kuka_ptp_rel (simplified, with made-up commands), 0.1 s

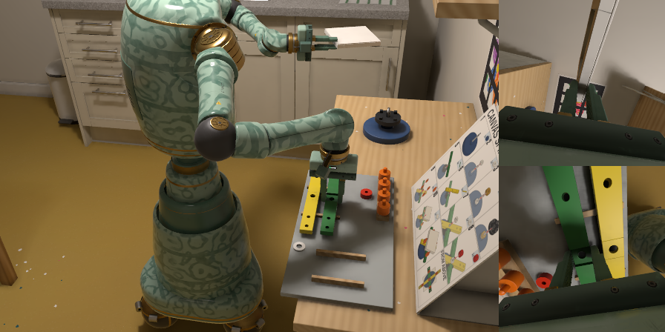R joints 120 115 -125 121 -136 99 -80, 262 -513 33, 0 0 -100, -86 51 0, 29. L joints 67 42 -90 125 -9 -75 -155, 539 73 175, 94 -35 -3, 3 0 100, 15. Torso joints 313. Base. Camera -225 -1453 870, 23 79 -57, 95 -31 -5

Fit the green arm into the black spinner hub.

R: PTP_REL {A1 -1.09, A2 -0.43, A3 3.50, A4 0.68, A5 0.61, A6 2.64, A7 -0.81}
R: GRIP(17.8)
L: GRIP(7.4)
